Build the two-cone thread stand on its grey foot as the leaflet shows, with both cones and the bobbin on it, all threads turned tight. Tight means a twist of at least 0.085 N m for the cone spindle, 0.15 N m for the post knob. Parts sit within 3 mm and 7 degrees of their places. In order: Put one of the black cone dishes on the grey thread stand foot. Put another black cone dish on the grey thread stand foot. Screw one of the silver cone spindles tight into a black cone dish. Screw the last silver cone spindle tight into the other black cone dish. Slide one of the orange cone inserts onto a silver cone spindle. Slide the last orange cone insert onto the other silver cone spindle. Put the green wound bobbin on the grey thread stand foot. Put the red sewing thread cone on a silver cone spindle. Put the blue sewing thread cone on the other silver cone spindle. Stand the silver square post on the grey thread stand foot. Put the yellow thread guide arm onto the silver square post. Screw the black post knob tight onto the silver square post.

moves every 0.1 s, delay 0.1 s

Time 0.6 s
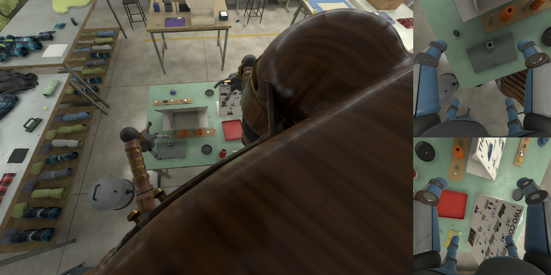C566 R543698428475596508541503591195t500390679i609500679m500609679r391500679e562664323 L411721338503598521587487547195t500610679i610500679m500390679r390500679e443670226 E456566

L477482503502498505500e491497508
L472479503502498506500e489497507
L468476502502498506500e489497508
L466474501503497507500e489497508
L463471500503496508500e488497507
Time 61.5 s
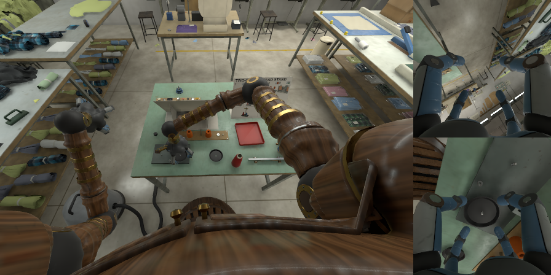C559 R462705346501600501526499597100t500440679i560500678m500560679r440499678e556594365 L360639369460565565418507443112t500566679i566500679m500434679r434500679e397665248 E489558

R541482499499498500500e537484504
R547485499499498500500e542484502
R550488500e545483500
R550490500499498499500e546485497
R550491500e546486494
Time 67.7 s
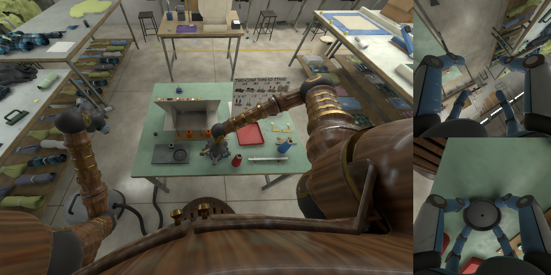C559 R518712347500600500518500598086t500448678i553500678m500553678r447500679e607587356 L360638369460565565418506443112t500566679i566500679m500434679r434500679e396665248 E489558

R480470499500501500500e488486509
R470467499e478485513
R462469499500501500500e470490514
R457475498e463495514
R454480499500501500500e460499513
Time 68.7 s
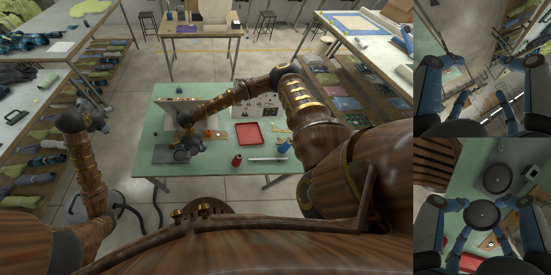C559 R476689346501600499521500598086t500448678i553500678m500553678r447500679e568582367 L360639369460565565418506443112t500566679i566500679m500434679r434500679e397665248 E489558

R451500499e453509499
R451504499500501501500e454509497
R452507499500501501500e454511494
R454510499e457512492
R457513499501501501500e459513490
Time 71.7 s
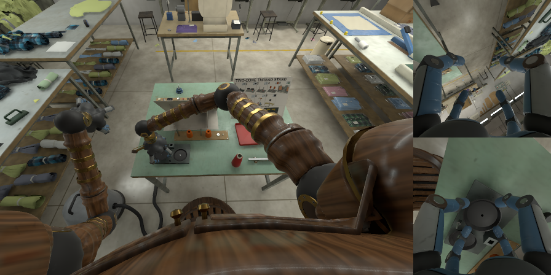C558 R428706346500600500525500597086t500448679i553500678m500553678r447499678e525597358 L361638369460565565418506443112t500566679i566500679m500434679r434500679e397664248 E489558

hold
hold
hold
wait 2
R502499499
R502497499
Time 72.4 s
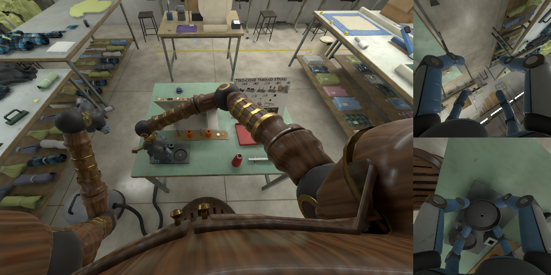C558 R429706346500600500525500597086t500448679i553500678m500553678r447499678e525597358 L361638369460565565418506443112t500566679i566500679m500434679r434500679e397664248 E489558

R501496499
R500497499
hold
R500501499
R500503499
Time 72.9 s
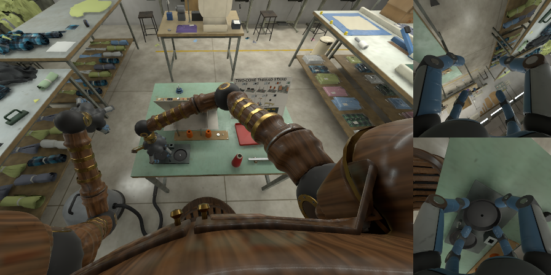C558 R428705346500600500525500597086t500448679i553500678m500553678r447499678e525597358 L361638369460565565418506443112t500566679i566500679m500434679r434500679e397664248 E489558

R501504499
R501504499
R501503499
R501503499
R501503499
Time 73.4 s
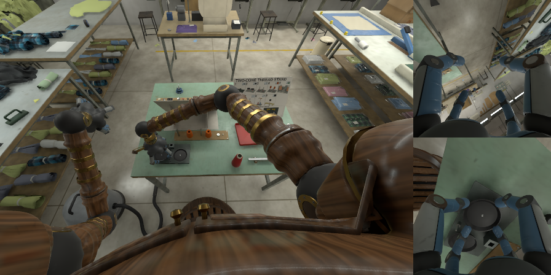C558 R428708346500600500525500597086t500448679i553500678m500553678r447499678e524599357 L361638369460565565418506443112t500566679i566500679m500434679r434500679e397664248 E489558

R501504499t500510497i486499496m501488497r514499496
R501504499
R501503499
R501499499
hold
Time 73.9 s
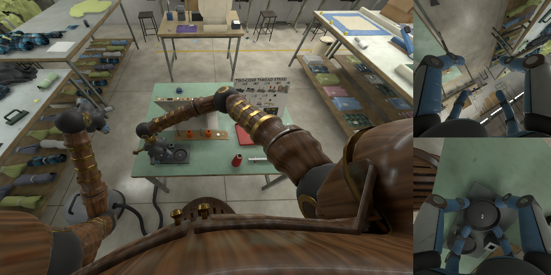C558 R428709346500600500525500597086t500448678i553500678m500553678r447499678e524600357 L360638369460565565418506443112t500566679i566500679m500434679r434500679e397664248 E489558

hold
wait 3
R502499500500501501500t500507498i490499498m500491498r510500498
Rt500502500i497500500m500497500r503500500
R501499499t500499500i501500500m500501500r499500500
Rt500499500i501500500m500501500r498500500
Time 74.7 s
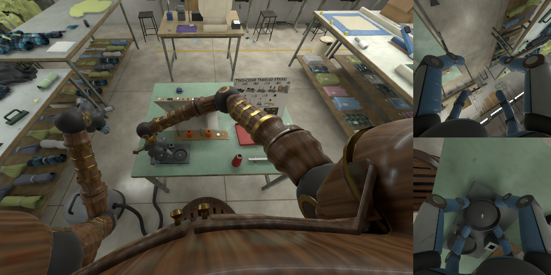C558 R428709346500600500526500596088t500446679i554499679m500554679r447499679e525600357 L361638369460565565418506443112t500566679i566500679m500434679r434500679e397664248 E489558

Rt500498500i502500500m500502500r498500500
Rt500498500i502500500m500502500r497500500 L502499499t500497500i497500500m500503500r503500500
R502493499t500494500i506500500m500507500r493500500 L508499500500497496500t500492500i491500500m500508500r508500500
R503487499500498500500t500503500i497501500m500498500r502500500 L516499502500493491500t500488500i488500500m500512500r512500500
R511481500502492499500t500510500i490501500m500491500r509500500 L528501505500487486500t500488500i488500500m500512500r512500500
R522479500505485499500t500512500i488500500m500489500r511500500e513480511 L537503507500483481500t500488500i488500500m500512500r512500500
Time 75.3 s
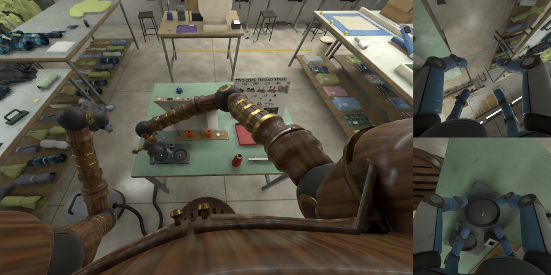C558 R430704346500600501521499598088t500447679i554500679m500555679r445500679e527597359 L368639370462570561426517434091t500555679i555500679m500445679r445500679e397663253 E489558

R530480500506478499500t500512500i488500500m500489500r511500500e518476513 L542505508500480479500t500488500i487500500m500512500r512500500
R535482501507475498500t500505500i494500500m500489500r511500500e520476512 L544508508499479478500t500488500i487500500m500512500r512500500
R539483502507474496500t500505500i495500500m500496500r504500500e521474511 L545511508498479479500t500488500i487500500m500513500r512500500
R539485503507474495500t500503500i496500500m500495500r504500500e521474510 L543512508498479481500t500488500i487500500m500513500r512500500e500490528
R530490503505480496500t500503499i496500499m500497499r503500499e515480507 L533509507498484486500t500488500i487500500m500513500r513500500e472480517
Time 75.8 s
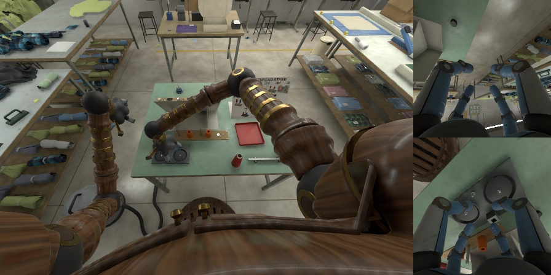C559 R447696347500599514479487597065t500458679i543500679m500542679r458500679e537586364 L389645374470583547465537414058t500538679i539500679m500460679r460500679e398661267 E489558

R520494503503487497500t500507498i490500497m500491497r509500497 L520506503498490491500t500498500i497500499m500502499r503500499e456474508
R515495502503491497500t500501500i499500500m500499500r500501500 L513507500498492493500t500492497i487500495m500512495r512500495e464477505
R515495502503491497500t500503499i496500499m500496499r504500499 L514507501499492493500t500498500i497500500m500503500r503500500e475481507
R516495502503491498500t500497501i503500502m500503502r497500502 L516506502499492493500t500496501i497500501m500503501e482484509
R520495504503489497500 L520507503498491492500i501500502m500500502r500500502e486484512
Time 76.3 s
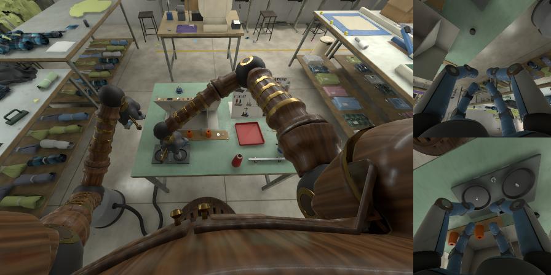C559 R459692349501598522453481586055t500463678i537500678m500537678r462500677e545575367 L401650376475589539493538408036t500528678i527500678m500472678r471500678e382648274 E489558

R530493507505483495500i503500501 L530512505497485489500t500493497i489500495m500510495r510500495e487480519
R539490509506478494500 L538518507496480487500t500499500i499500500m500502500r502500500e493481525
R545490511507475492500 L542522508495477486500e503486528
R547491513507475491500 L544524508495475486500m500496503e510490528
R547491515507475490500 L545525508494474487500i503500501e511490527
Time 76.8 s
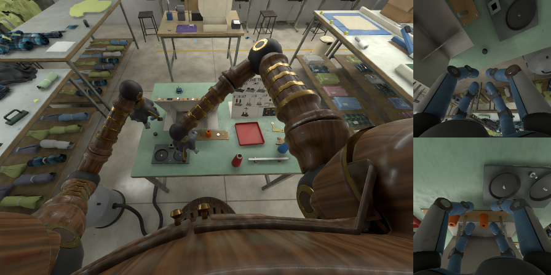C559 R480687355501594533420481557059t500460678i540500679m500539679r460500679e555560369 L421661380484596523537527411032t500526679i525500679m500474678r474500678e381640286 E489558

R547492516508475489500e524478499 L544526507493474487500e510487527
R547493517508476488500e533489499 L541526507493475489500e508486525
R547494517507477488500e542499498 L537524507494476491500e507485523
R547494519507477487500e549505496 L533522506494479492500e506486520
R546495520508477486500e552509493 L527519505495483493500e504487517
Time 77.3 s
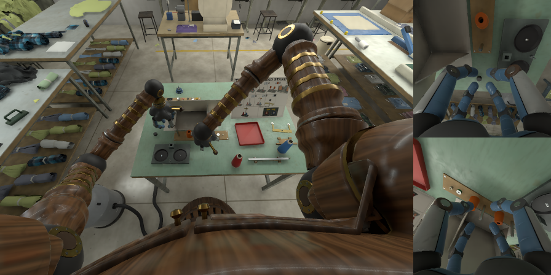C559 R505684366502588547401497510059t500460678i540500679m500539679r460500679e576555367 L443675383495600505578507437033t500526679i527500679m500474679r474500679e385633300 E489558

R545496521508478486500e551510490 L520517503496487495500e502489513
R544497521508478486500e551509487 L513514502498491496500e500491509
R543498522508478485500e549509485 L507509501499496498500e498492506
R543498523508479484500e547508482 L502505499500499499500e497493504
R543498524508479483500e545507481 L500503499e497496501
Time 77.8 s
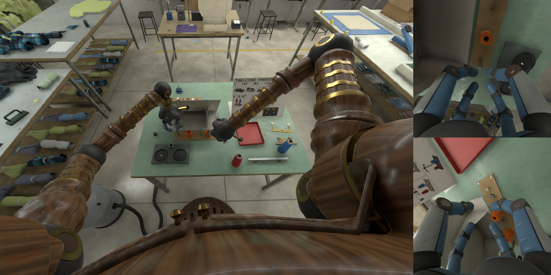C559 R530682379503580560409527469059t500460678i540500679m500539679r460500679e604558359 L450682384499600499586501449033t500526679i527500679m500474679r474500679e385627305 E489558

R542499525508480482500e544508479
R541500526508480482500e540508478
R540501527508480481500e537507478
R538502527508481480500e533510478 Le502498502
R535503526507482481500e530513478 Le501500502
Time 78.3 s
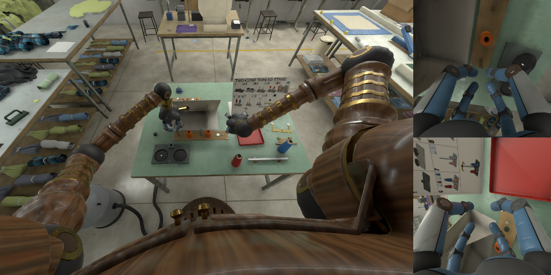C559 R551682394504570571438558446059t500460678i540500679m500539679r460500679e622561350 L450683384499600500586500449033t500526679i527500679m500474679r474500679e384627305 E489558

R529502523507485483500e526513479 Le501500502
R523501518506488486500e522513482
R515501512504492491500e514512487
R508500507502495495500e506508493
Re501504498
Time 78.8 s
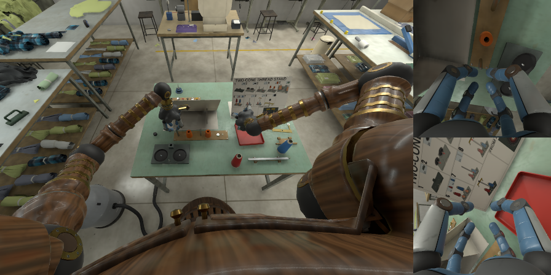C559 R565683405504562578471575441059t500460678i540500679m500539679r460500679e636567338 L449683384499600500586500449033t500526679i527500679m500474679r474500679e384627305 E489558

R499499500501500499500
R499499499
hold
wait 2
R498499499
hold
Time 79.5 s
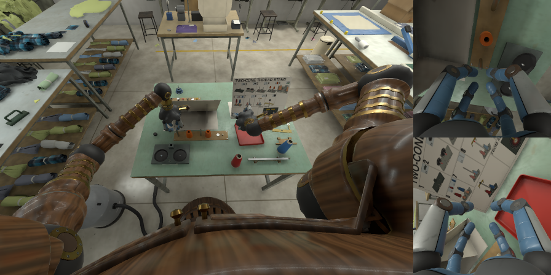C559 R565684405504562579471576442059t500460678i540500679m500539679r460500679e636568338 L450683384499600500586500449033t500526679i527500679m500474679r474500679e384627305 E489558

R498499498 L499499499
hold
hold
hold
L500505500t500495500i495500500m500504500r505500500
L501513501t500496498i495500498m500506498r505500498
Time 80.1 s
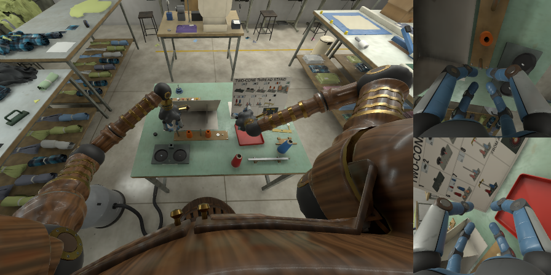C559 R564684405504562579471576442059t500460678i540500679m500539679r460500679e636568338 L450683385499600500586500449033t500526679i527500679m500474679r474500679e384627305 E489558

L501521502500500499500t500498500i498500500m500502500r502500500
L501526503t500498499i497500499m500503499r502500499
L501525501t500493498i491500496m500509496r509500496
L501521499501500500500t500499500i499500500m500501500r501500500
L499517499t500496498i494500497m500507497r507500497e501504498
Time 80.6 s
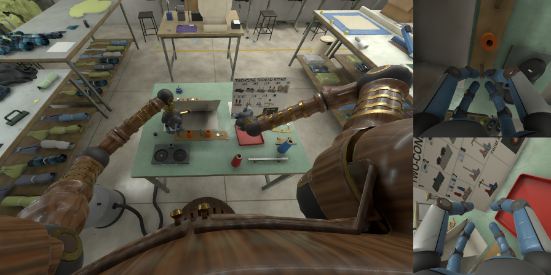C559 R564684405504562579471576442059t500460678i540500679m500539679r460500679e636568338 L451696386500600499586499449018t500519677i519500676m500482677r481500676e388632303 E489558

L499514498t500502502i503500503m500497503r496500503
L499508499t500498501i499500502m500501502r500500502
L500505499r500500503
Lt500496501i496500501m500504501r503500501
Lt500496500i495500500m500505500r505500500
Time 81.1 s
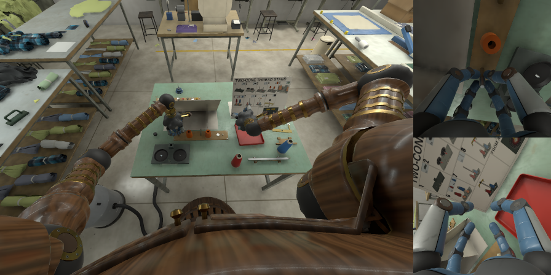C559 R564683405504562579471576442059t500460678i540500679m500539679r460500679e636568338 L451702386500600500586500449016t500518678i519500679m500482679r481500679e388633302 E489558

Lt500495500i495500500m500505500r506500500
Lt500499500i494500500r505500500
Lt500499499i498500499r501500499
Lt500494496i491500494m500510494r508500494
Lt500488493i484500489m500517489r516500490
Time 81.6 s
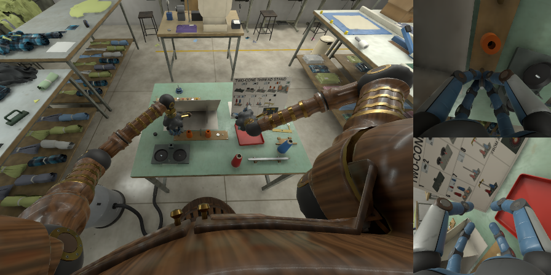C559 R564683405504562579471576442059t500460678i540500679m500539679r460500679e636568339 L450701386500600500586500449011t500516679i515500680m500485680r485500680e388633302 E489558

L499495499t500485491i478500486m500522486r521500487
L499488497i480500488m501521487
L496479493500496500500t500486492
L492472486500491500500
L487469476500486500500e486503486
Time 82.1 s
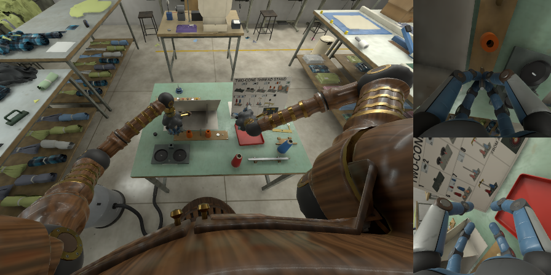C559 R564683405504562579471576442059t500460678i540500679m500539679r460500679e636568338 L449695384500600500588500453008t500514678i514500678m499487679r486501678e385633300 E489558

L481472468500481500500e477499481
L477478461500479500500e467490478
L475485457499479500500e460481477
L475495456498479500500e463484473
L475502457498479499500e467488469
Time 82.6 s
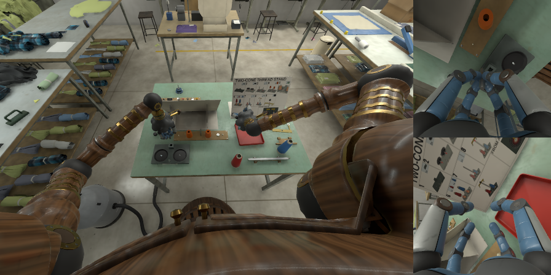C559 R564683405504562579471576442059t500460678i540500679m500539679r460500679e636568339 L438683365500600502599501488008t500514678i514500678m499487679r486501678e367629286 E489558

L478508461498480499500e477498467
L481512467499482500500e489509467
L486514475499486500500i480502488m502520487r519498488
L491514483499489500500
R500499500 L495513490499493500500t500488494i483502491m503518490r516498491
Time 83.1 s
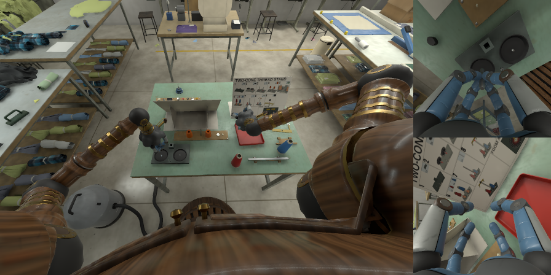C558 R564683405504562579471576442059t500460678i540500679m500539679r460500679e636568339 L429688348500600501598499519008t500514678i514500678m499487679r486501678e360631270 E489558

L498512495499497500500
L498507498i483502490m502517490
L499503499t500488493m502518489
L500501499
hold
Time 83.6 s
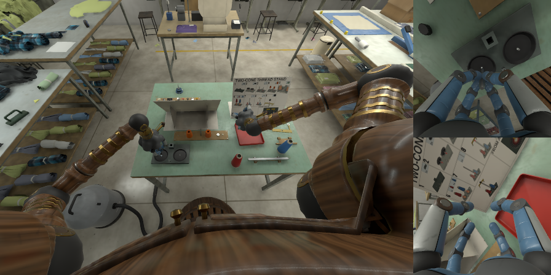C559 R564683405504562579471576442059t500460678i540500679m500539679r460500679e636568339 L427693346500600500597500526008t500514679i514500679m499486679r486500678e361635266 E489558

L500500498
hold
hold
hold
L499500499
L498501498
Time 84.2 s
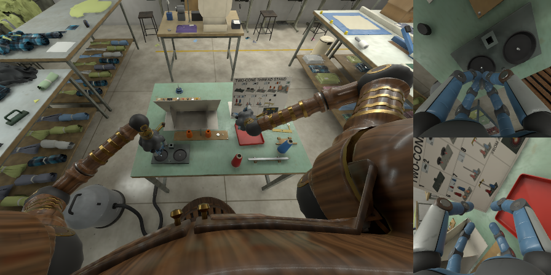C559 R564683405504562579471576442059t500460678i540500679m500539679r460500679e636568339 L427694346500600500597500526008t500514679i514500679m499486679r486500678e361635265 E489558

L498503497
L499504498
L499504499
L499505499
L500505499e500499503
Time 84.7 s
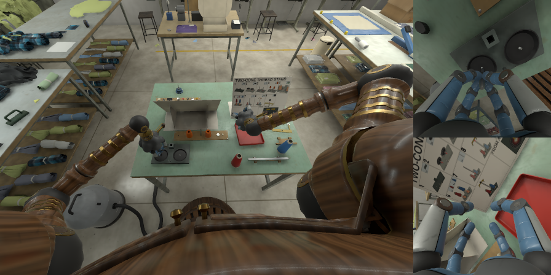C559 R564683405504562579471576442059t500460678i540500679m500539679r460500679e636568339 L427696345500600500597500526008t500514679i514500679m499486679r486500678e361635264 E489558

L500504499
L500504499
L500505499
L500504498t500487492i482502488m503519488r517499490
L500499499t500486491i480502487m503521487r519499488
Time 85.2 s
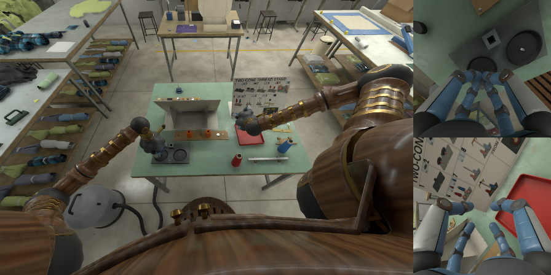C558 R564683406504562579471576442059t500460678i540500679m500539679r460500679e636568339 L427698346500600501597500526008t500514679i514500679m500486679r486500678e361635264 E489558

L500499499t500486492r519499489
hold
hold
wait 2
L500499498500523500500
L500499498500546501500e481469518
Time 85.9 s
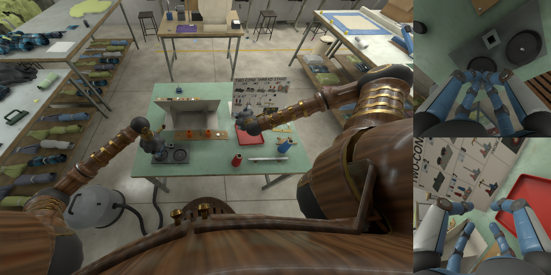C559 R564683405504562579471576442059t500460678i540500679m500539679r460500679e636567339 L427698345500600500598500521008t500514679i514500678m500486679r487500678e360633265 E489558

L500499498500553500500
L500499498500553500500e483464520
L500499498500553500500
L500499498500553500500e488465519
L500499498500552499500
